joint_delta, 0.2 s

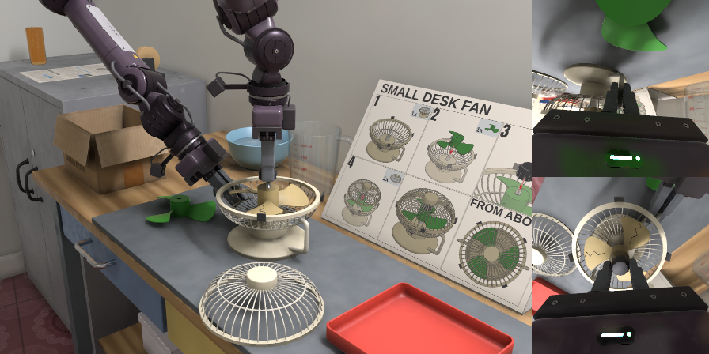R joints 110 -1 -138 80 -45 27 -159, 534 -26 149, 1 0 -100, 47 88 0, 29. L joints 74 45 -120 102 -3 -18 82, 514 71 62, 50 -50 -71, 70 71 -1, 8. Torso joints 768. Base. Camera 141 -818 483, 41 84 -36, 90 -44 0

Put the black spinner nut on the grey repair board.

R508530501508488504523472 L500498499501502494496532 B500500500
